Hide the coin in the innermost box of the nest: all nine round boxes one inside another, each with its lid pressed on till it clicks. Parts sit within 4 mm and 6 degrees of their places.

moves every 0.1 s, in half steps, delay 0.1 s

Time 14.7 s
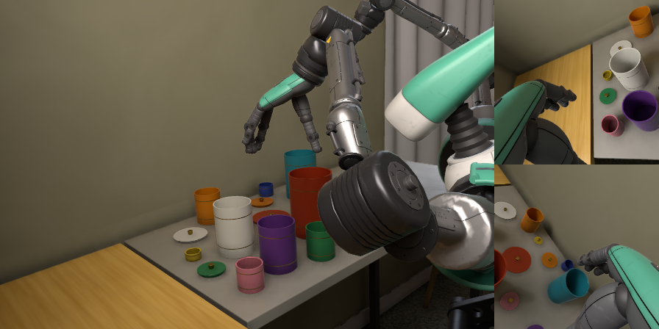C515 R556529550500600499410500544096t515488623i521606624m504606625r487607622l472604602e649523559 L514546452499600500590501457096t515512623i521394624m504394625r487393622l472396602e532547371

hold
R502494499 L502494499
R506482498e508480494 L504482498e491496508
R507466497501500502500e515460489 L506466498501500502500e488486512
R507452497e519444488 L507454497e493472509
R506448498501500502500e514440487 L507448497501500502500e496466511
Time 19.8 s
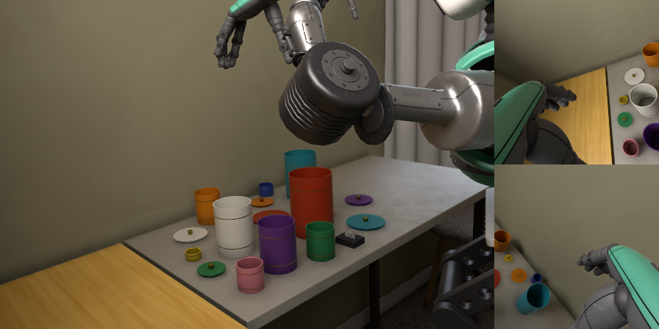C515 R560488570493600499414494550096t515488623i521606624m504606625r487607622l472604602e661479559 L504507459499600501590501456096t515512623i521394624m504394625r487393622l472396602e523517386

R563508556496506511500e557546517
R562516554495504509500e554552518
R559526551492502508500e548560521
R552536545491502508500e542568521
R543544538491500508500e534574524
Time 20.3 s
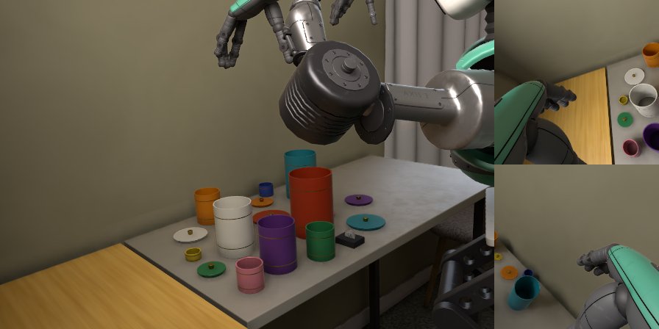C515 R575494583483598493416489553096t515488623i521606624m504606625r487607622l472604602e675495564 L504507459499600501590501456096t515512623i521394624m504394625r487393622l472396602e523517386

R529552531488498507500e522572525
R516558522486498504500
R502564510486496502500
R486564497487492501500e483570531
R473560483488488498500e470564532
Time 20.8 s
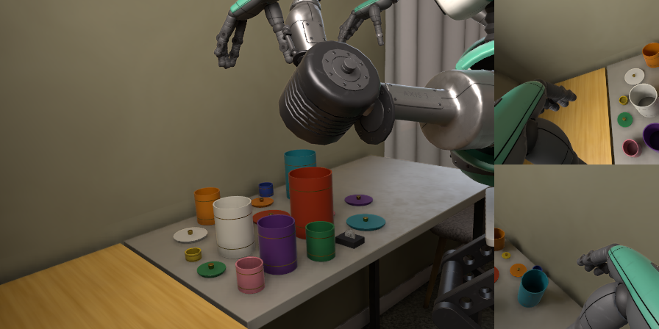C515 R578510587479596481414492551096t515488623i521606624m504606625r487607622l472604602e676515572 L504507459499600501590501456096t515512623i521394624m504394625r487393622l472396602e523517386

R461554471492484497500e458556533
R454546459496482495500e449546533
R449538446500480496500e441538530
R445528439505480496500
R448522435508480494500
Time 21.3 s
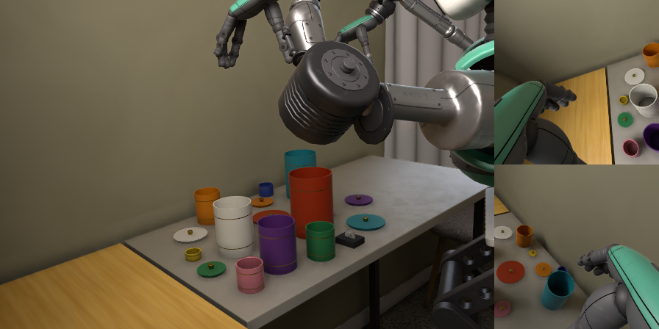C515 R565521575487596475407496536096t515488623i521606624m504606625r487607622l472604602e662528580 L504507459499600501590501456096t515512623i521394624m504394625r487393622l472396602e523517386

R452516434510480493500e432510518
R456510434513480494500e460468508
R464506437515482496500e467462505
R471504443515484496500e463474505
R476504449515486496500e458478503
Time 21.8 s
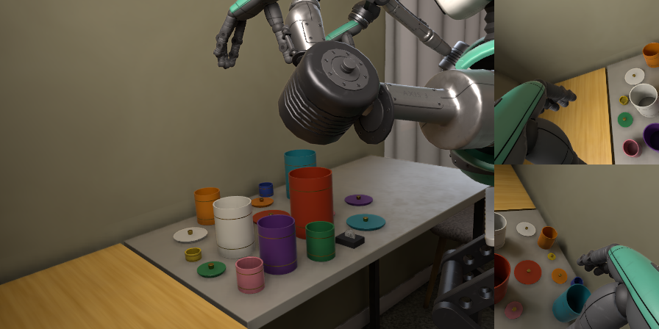C515 R555524558496599486402499519096t515488623i521606624m504606625r487607622l472604602e647525583 L504507459499600501590501456096t515512623i521394624m504394625r487393622l472396602e523517386

R479504457515488496500e466476502
R484504463514492496500e470482500
R490500472512494497500e477484501
R493500479510494498500e482488499
R496500486506496499500e491492499
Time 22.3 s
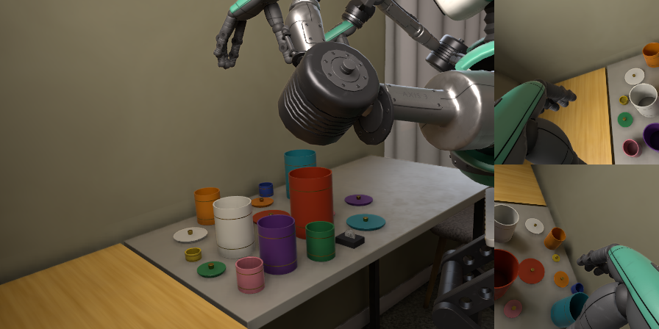C515 R551525550500600499401500511096t515488623i521606624m504606625r487607622l472604602e639520583 L504507459499600501590501456096t515512623i521394624m504394625r487393622l472396602e523517386

Re496496500
R499500498
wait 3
Rt500499500i500501500
Rt500494498i500507497m500504498r500502499
Rt500486493i500517490m500512493r500508496l500504497
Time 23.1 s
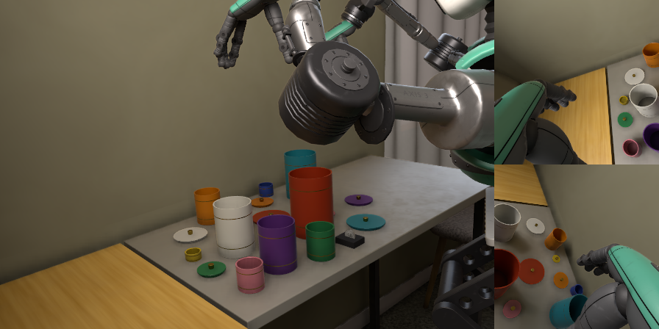C515 R550525549500600500401500510096t515486622i521607624m504607625r487607621l472604602e639520583 L504507459499600501590501456096t515512623i521394624m504394625r487393622l472396602e523517386

Rt500481488i500521486m500519488r500514491l499511492
Rt500483487i500517487m500518486r500515489l499514488
Rt500490490i500509490m500512490r500515488l498515487
Rr500511491
Rr500506495
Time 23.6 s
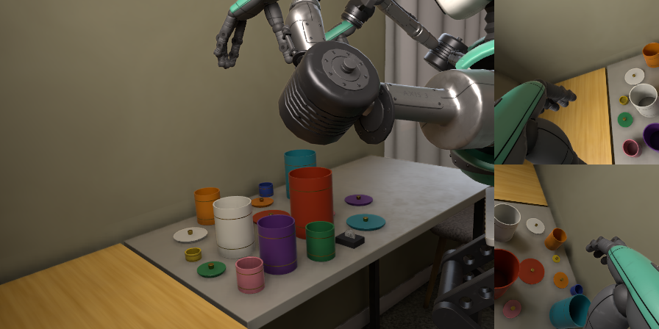C515 R550525549500600500401500510096t515464607i521629608m504630609r487629606l471620589e639520583 L504507459499600501590501456096t515512623i521394624m504394625r487393622l472396602e523517386

Rt500499499l499504495
R497494497t500504505i500495505m500494505r500494505l501494506 L499502492
R488486492t500511509i500489509m500489509r500488510l502489510 L497510473e515500463
R472484481500502500500t500512509i500487510m500488510r500488510l501493506 L492518447e530500433
R456494469t500510506i500488508m500488508r500488508l500496503 L487526419e547510410
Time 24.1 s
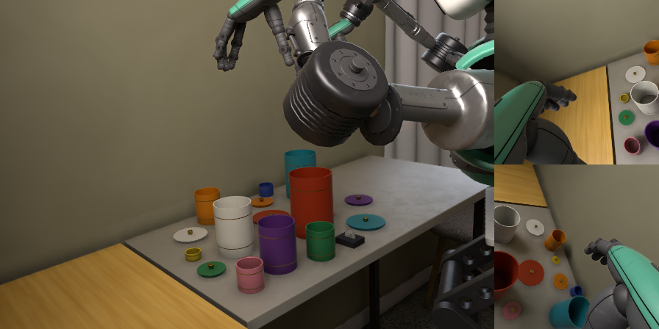C515 R548523547500600499401500511096t515473615i521620616m504620617r487620614l472611598e634519583 L504509453499600501590501456096t515512623i521394624m504394625r487393622l472396602e526517378

R446514460502502499500i500494504m500494504r500494504 L484530402e557522404
R436540458t500504502i500496502m500496502r500496503 L483534394e567526406
R431558456501502502500t500503502i500498501m500498501 L483536394499500498500
R432564457499502503500t500503502i500495502m500496501e447510488 L484536396
R435566456t500494497i500500501m500499501e448508485 L486536395
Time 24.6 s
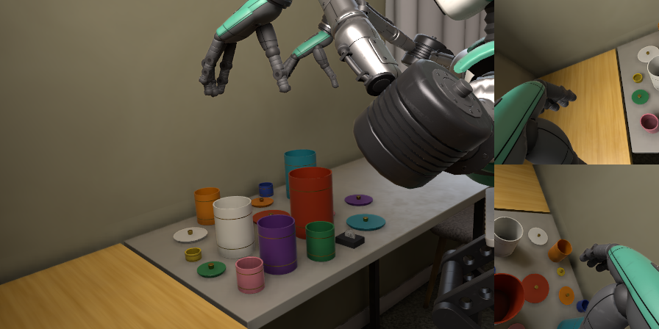C515 R531534536500600500401500512096t515481620i521611621m504612622r487613619l472608600e619519580 L499518426499600500590501456096t515512623i521394624m504394625r487393622l472396602e545524354

R435566454500502500500t500501500i500501500 L485534393
R434566452t500502501m500501500 L484534392
R431564451501502502500t502503502 L482534392
R431564451t500501501 L484536396
R434562452499502503500 L485534400
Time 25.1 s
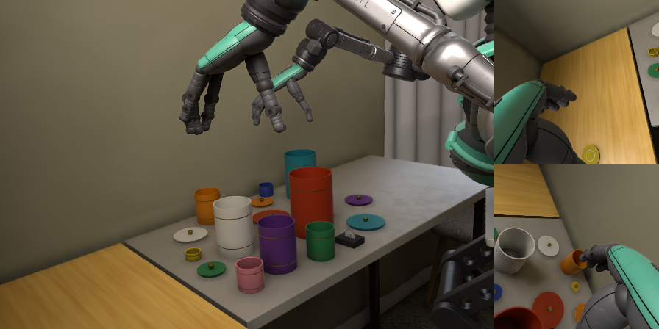C515 R513552523501600501401501514096t516481620i521612621m504612622r487613619l472608600e602523573 L495528398499600500590501456096t515512623i521394624m504394625r487393622l472396602e570526341

R434562452t499500500 L488528411499498498500
R433562450e443516457 L491520434
R431562451500502500500 L493514459
R431564451
R434564452501502502500
